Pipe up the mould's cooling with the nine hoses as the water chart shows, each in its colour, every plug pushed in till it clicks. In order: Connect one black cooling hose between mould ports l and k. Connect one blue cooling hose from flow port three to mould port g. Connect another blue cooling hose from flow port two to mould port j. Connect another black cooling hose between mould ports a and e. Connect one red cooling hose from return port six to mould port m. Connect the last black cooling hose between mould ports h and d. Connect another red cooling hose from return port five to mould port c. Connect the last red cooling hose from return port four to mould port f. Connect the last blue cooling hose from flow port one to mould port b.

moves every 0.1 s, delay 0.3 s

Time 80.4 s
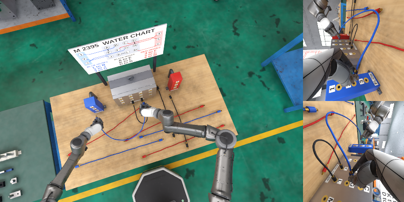C576 R489801318479566572404501472001t517539634i517564636m507549568r489547560e601747254 L408809293477567571405500469000t517460634i517435636m507451567r489453560e378741172

R498504509t504533485i507461480m500500499r500500499 L498508510500500501500t505460478
R499501506t503525490i506469486m500501498r500501498 L499502506t505463480i509542475
R500499502t503521493i505474490r500500499 L500499502t504466484i508539479
Rt503522492i504475490 Lt503474489i506532485m500499499r500500499
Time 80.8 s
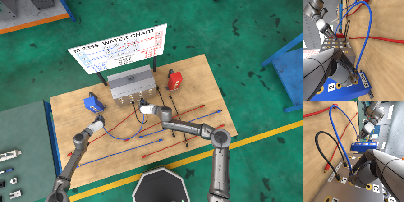C576 R487807323478566572404500471001t517539634i517564636m507549568r489547560e596749255 L407822299478566572404500471000t517460634i517435636m507451567r489453560e383753178

Rt503523491m500499501r500500501 Lt501481493i504524490
R501499499t503524491i504476490r500500501 L501498499t501481493
Lt501480493
Lt502480493i504523491m500501501
